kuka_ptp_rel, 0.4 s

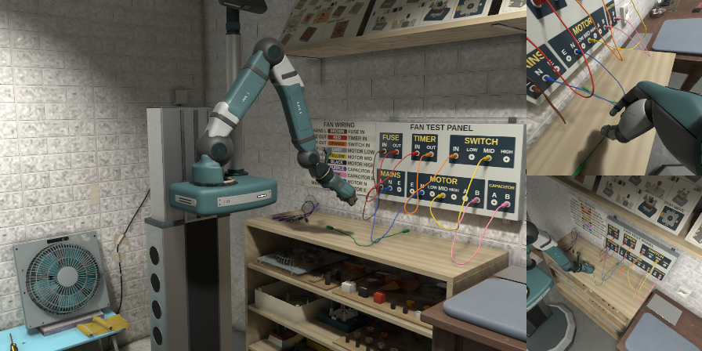R joints -69 25 138 -27 81, 198 465 140, -39 66 -65, 92 19 -35, 13, tips 15 27 124, 15 66 125, 6 43 75. Torso joints 660. Base. Camera 1241 -838 457, -75 65 -14, 66 75 -1

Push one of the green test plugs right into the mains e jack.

PTP_REL {A1 -3.28, A2 1.94, A3 -1.53, A4 0.44, A5 -13.62}
GRIP(12.3)
